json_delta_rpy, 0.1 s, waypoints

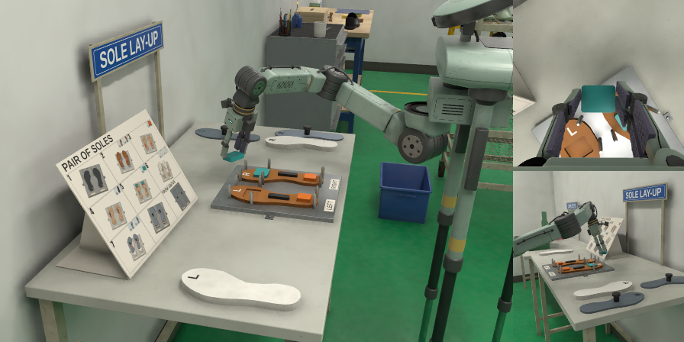R 788 83 111, 28 -20 -94, -53 -85 2, 55. Base. Camera 353 1550 712, 22 -89 -40, -97 -24 1

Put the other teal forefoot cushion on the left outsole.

{"arm": {"position": {"x": -50.2, "y": 55.1, "z": -8.5}, "rotation": {"roll": 0.0, "pitch": 0.0, "yaw": 16.6}, "grip": 0.37}, "base": {"forward": 0.1, "left": 0.0, "turn_left": 0.0}}
